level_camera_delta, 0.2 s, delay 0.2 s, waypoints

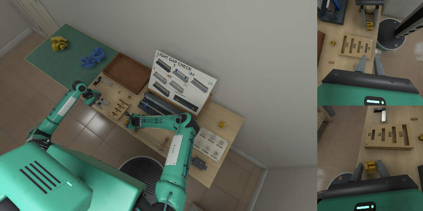R -309 1139 359, -65 72 25, 35 0 94, 45. L -466 1026 441, 37 89 -26, -57 0 -82, 24. Base. Camera 2022, -6 92 39, 100 6 0

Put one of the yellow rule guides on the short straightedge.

R500501500500500500460 L501500500500499500500 B500500500
